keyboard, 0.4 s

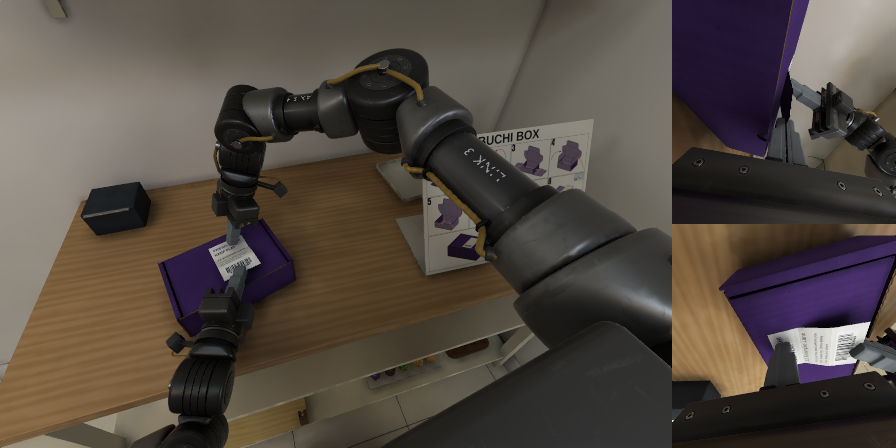R -228 494 433, -28 94 -19, 56 0 -83, 0. L -190 493 341, 2 7 100, -5 -100 7, 0. Base. Head -24 46. Camera 584, 0 72 70, 100 0 0

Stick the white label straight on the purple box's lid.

R> f1 L> d2 r2 s2 z15
